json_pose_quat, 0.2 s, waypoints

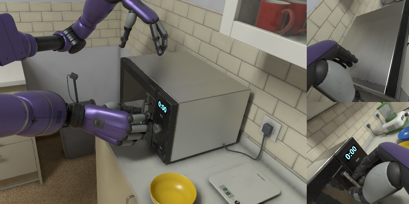R 687 424 127, 39 88 -27, 91 -41 0, 20, tips 27 58 217, 37 104 219, 7 104 220, -22 105 213, -48 108 191. L 546 768 282, 0 0 -100, -100 -1 0, 168, tips 26 19 216, 37 -182 218, 7 -183 219, -22 -184 213, -49 -181 180. Camera 962 -443 693, -23 84 -49, 95 30 8
{"right": {"position": [0.687, 0.424, 0.127], "rotation": [0.331, -0.668, -0.432, -0.508], "gripper": 0.020, "thumb": [0.027, 0.058, 0.217], "index": [0.037, 0.104, 0.219], "middle": [0.007, 0.104, 0.220], "ring": [-0.022, 0.105, 0.213], "little": [-0.048, 0.108, 0.191]}, "left": {"position": [0.546, 0.768, 0.282], "rotation": [0.001, 0.710, -0.705, -0.001], "gripper": 0.168, "thumb": [0.026, 0.019, 0.216], "index": [0.037, -0.182, 0.218], "middle": [0.007, -0.183, 0.219], "ring": [-0.022, -0.184, 0.213], "little": [-0.049, -0.181, 0.180]}}

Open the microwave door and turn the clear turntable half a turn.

{"right": {"rotation": [0.327, -0.670, -0.435, -0.505], "gripper": 0.014, "thumb": [0.027, 0.061, 0.217], "index": [0.037, 0.100, 0.219], "middle": [0.007, 0.099, 0.219], "ring": [-0.022, 0.099, 0.213], "little": [-0.048, 0.101, 0.191]}, "left": {"position": [0.547, 0.767, 0.282], "rotation": [0.000, 0.709, -0.705, 0.000]}}
